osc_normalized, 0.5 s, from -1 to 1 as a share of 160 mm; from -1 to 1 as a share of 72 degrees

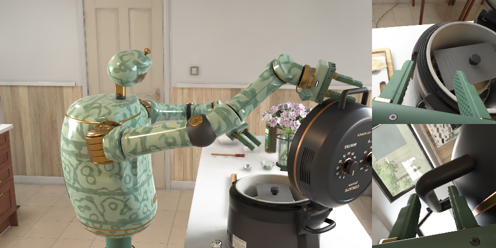R 753 -243 612, 96 -11 -27, -23 27 -93, 38. L 516 147 340, 74 -36 -56, -44 -90 0, 55. Base. Camera 387 -1435 792, -9 97 -23, 100 9 0

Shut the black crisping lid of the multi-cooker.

[0.001, -0.001, -0.002, 0.000, -0.004, 0.000, 0.78, -0.164, 0.733, -0.024, 0.004, 0.000, 0.140, 0.01, 0.000, 0.000, 0.000]
